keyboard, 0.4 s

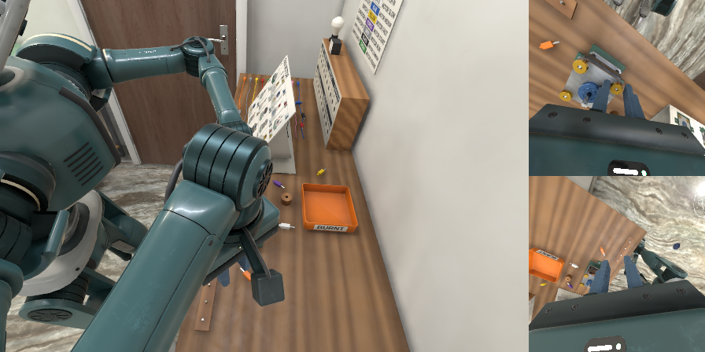R -20 367 163, 0 100 0, -76 0 -65, 26. L -38 567 457, 1 100 -1, -33 1 94, 25. Base. Camera 687, 5 72 69, 100 -7 0

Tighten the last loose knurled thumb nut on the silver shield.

L> s1 q47
